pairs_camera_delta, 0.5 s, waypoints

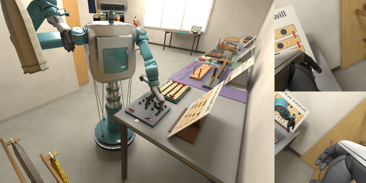R -333 -211 658, -4 86 50, 72 37 -59, 33, tips 15 23 124, 24 71 125, 6 70 125. L 81 107 764, -40 89 22, -78 -46 42, 36, tips 15 -12 125, 15 -81 125, 6 -44 74. Base. Camera 595, 4 -86 -50

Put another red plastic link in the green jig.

R: position x=+0 y=+0 z=+0 rotation rx=-0.1 ry=+0.1 rz=+0.0 grip=-1 thumb thumb_x=+0 thumb_y=+0 thumb_z=+0 | L: position x=-11 y=+50 z=+30 rotation rx=-15.8 ry=-24.8 rz=-15.9 thumb thumb_x=+0 thumb_y=+0 thumb_z=+0 index index_x=+0 index_y=+0 index_z=+0 middle middle_x=+0 middle_y=+0 middle_z=+1 | base forward=+0 left=+0 turn_left=+0.0
